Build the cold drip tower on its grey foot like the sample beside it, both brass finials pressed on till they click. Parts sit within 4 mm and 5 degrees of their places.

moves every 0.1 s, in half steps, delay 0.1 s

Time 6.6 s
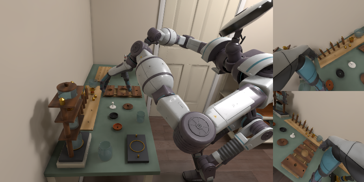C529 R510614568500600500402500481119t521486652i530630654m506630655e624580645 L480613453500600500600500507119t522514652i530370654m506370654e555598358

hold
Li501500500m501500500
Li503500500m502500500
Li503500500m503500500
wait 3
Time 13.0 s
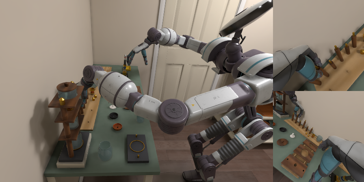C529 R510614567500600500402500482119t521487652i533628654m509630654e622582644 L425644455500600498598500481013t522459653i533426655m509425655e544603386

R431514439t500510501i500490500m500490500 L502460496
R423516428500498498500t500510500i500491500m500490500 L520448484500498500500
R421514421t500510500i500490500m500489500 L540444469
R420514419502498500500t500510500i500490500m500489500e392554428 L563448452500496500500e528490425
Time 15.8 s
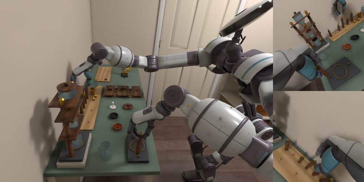C529 R422630485501600500404501473032t522532653i533584654m509585654e536609556 L515635387500600499600500500013t522459654i534426654m509425655e623593307

hold
hold
hold
hold
R500512498500500502500 L503504504
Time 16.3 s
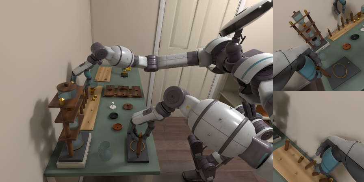C529 R422630485501600500404501473032t522532653i533584654m509585654e536609556 L515635387500600499600500500013t522459653i534426654m509425655e623593307

R502522496499498504500 L507510507
R502526498 L505512505
R500522498e503506506 L502512502
R500530498 L500512500
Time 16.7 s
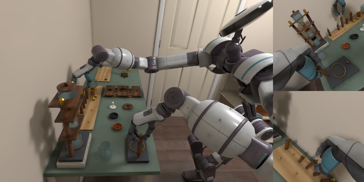C529 R422634485499600500404499473032t522532653i533584654m509585654e537612557 L515637388500600499600500500013t522459653i534426654m509425655e623593307

R500538500 L500514500
R500540500 L500518500
R500530500t500501500i500499500m500499500 L500522500
R502522500t500504500i500496500m500496500 L500516500
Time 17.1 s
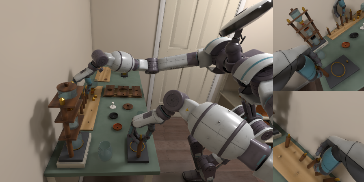C529 R422641485499600500404499472032t522532653i533584654m509585654e538614557 L516640388500600499600500500013t522459653i534426654m509425655e624594307

R500514500 L500510500
Rt500504500i500496500m500496500 L500506500
Rt500503500i500496500m500496500
R500500500t500503500i500496500m500496500 L500502500
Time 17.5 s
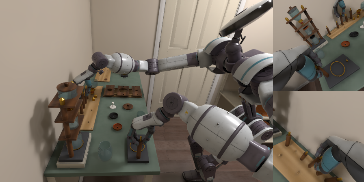C529 R423644485499600500404499472022t522537653i534579654m509580654e539616557 L515642388500600499600500500013t522459653i534426654m509425655e624595308

Rt500503500i500496500m500496500
Rt500503500i500496500m500496500
Rt499503500i500495500m500496500
Rt499499500i500499500m501500500
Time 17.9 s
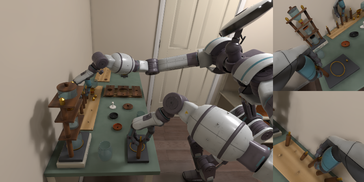C529 R423644485499600500404499472015t522539653i534575655m509575654e539616557 L515642388500600499600500500013t522459653i534426654m509425655e624595308

Rt500504499i500499499m500499499
R500500500t501509498i499498499m500497499 Lt500495498m500504498
R500494500t501512497i499496499m499495498 L500500500t500498500i500501500m500501500
R500482500t501510497 Lt500501500i500499500m500499500
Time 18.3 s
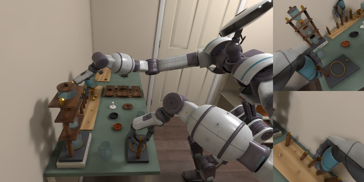C529 R423644485499600500404499472013t522541653i534574654m509575654e539616557 L515642388500600499600500500013t522459653i534426654m509425654e624595308

R500468498t501510497i499494498m500494498 L500498500
R504456497 Li500499500m500499500
R522446485i499494498 Lt500501500i500499500m500499500
R542444471500498500500 L500498500t500503500i500496500m500497500
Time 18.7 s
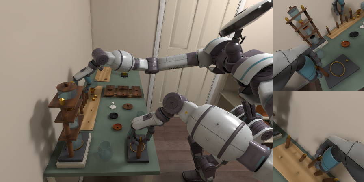C529 R423637484499600500404499473012t522542653i534574654m509575654e538614557 L515642388500600499600500500016t522461653i534425655m509424655e624595308

R566450454500496500500e500494512 L502490500t500506500i500493500m500493500
R582458444500494498500 L502480500m500495500
R591466437500492498500 L500462500t500502500
R593474435500492498500 L498444498e492478499
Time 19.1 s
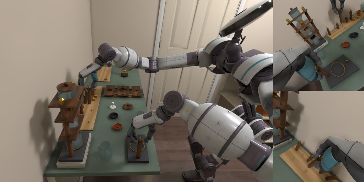C529 R437627474499600500405499469012t522541653i534573654m509575654e538613560 L516640388500600499600500500028t522466653i534418655m509418655e624595307

R595482434500492498500 L501424496
R595486434500492498500 L501408492500502500500
R595488434500492498500 L503406476500506500500
R595490432500490498500e500508484 L502412454500510500500
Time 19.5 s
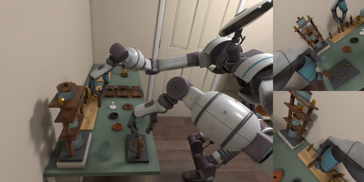C529 R457623461499600500407499464012t522541653i534573654m509575655e539616559 L516623387500600499600500499028t522466653i534418655m509418655e623590307

R598492430500490498500e499508480 L505432428500512498500
R598494430500492498500e497512473 L505452410500512498500
R597500432500492498500e498516467 L507476400500512500500
R595502432500492498500e499514464 L505494398500512500500
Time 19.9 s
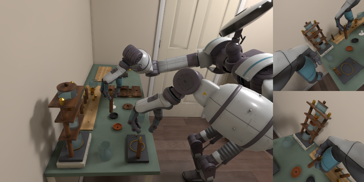C529 R477621446499600500409499458012t522541653i534573654m509575655e539618555 L517610372500600498600499491028t522466653i534418655m509418655e631583304

R597504432500492498500e497514459 L505514400500510500500
R595508434500492498500e498516455 L506530406502510500500
R595518434500492498500e500520454 L505546428500508500500
R589522435500494498500e504522452 L502554454500504500500
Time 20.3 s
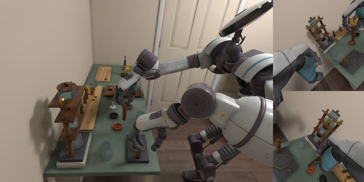C529 R497623433499600500412499453012t522541653i534573654m509575655e539622547 L518614352500600499599499483028t522466653i534418655m509418655e645577302

R578536445e509528459 L501552480
R558542459e510526471 L499536492
R535542476e510526487 L500518498
R518532488m499493497
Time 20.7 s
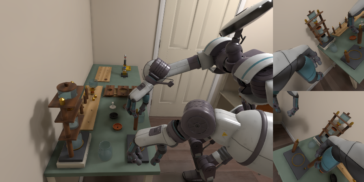C529 R512630422499600500412499452012t522541653i534573654m509575655e540627539 L518623347501600499598499482028t522466653i534418655m509418655e649575302

R507518495
R502508498
hold
hold
